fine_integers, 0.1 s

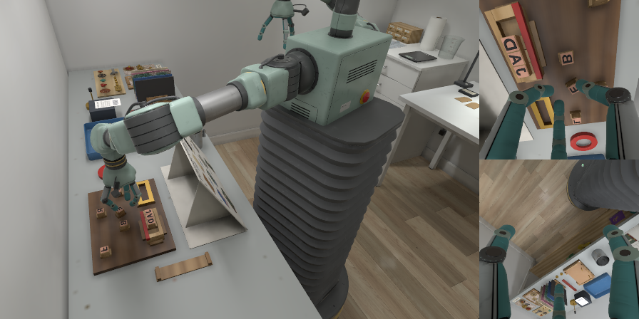R 410 -192 1214, 0 0 -100, 0 100 0, 142, tips 0 -82 147, 71 41 147, -71 41 147. L 288 598 880, -1 -1 -100, 0 100 -1, 33, tips 0 38 147, 15 -9 146, -15 -9 146. Base. Camera -451 821 1591, 58 -55 -61, -67 -74 4
41029,-19175,121374,13,-31385,28,14210,0,-8181,14668,7069,4080,14674,-7069,4079,14674,28812,59827,87953,-3,-31302,225,3277,0,3811,14662,1529,-898,14643,-1498,-868,14622,0,0,0

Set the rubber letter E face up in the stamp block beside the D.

40919,-19254,121415,12,-31403,0,14210,0,-8180,14669,7068,4079,14675,-7068,4079,14675,31203,60663,86155,1229,-31341,-37,3319,0,3849,14628,1512,-973,14633,-1492,-854,14625,-19,5,0
